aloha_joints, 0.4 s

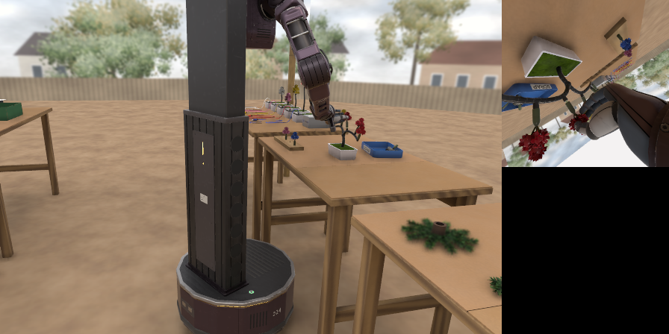R joints -26 43 -25 106 -96 -20 16, 375 -235 894, 95 -33 0, 30 85 -44, 14, tips 13 27 104, 17 54 105, 4 54 105, -11 49 102, -23 50 92. Torso joints 800. Base. Camera -895 -1064 1119, 65 71 -29, 74 -67 2
[-0.454, 0.752, -0.437, 1.855, -1.679, -0.355, 0.277, 0.18, 0.013, 0.027, 0.104, 0.017, 0.054, 0.105, 0.004, 0.054, 0.105, -0.011, 0.049, 0.102, -0.023, 0.050, 0.092, 0.800, 0.000, 0.000, 0.000]

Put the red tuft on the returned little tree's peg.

[-0.443, 0.754, -0.452, 1.838, -1.704, -0.364, 0.307, 0.00, 0.014, 0.035, 0.101, 0.017, 0.048, 0.103, 0.004, 0.051, 0.104, -0.011, 0.049, 0.102, -0.023, 0.050, 0.092, 0.800, 0.000, 0.000, 0.000]
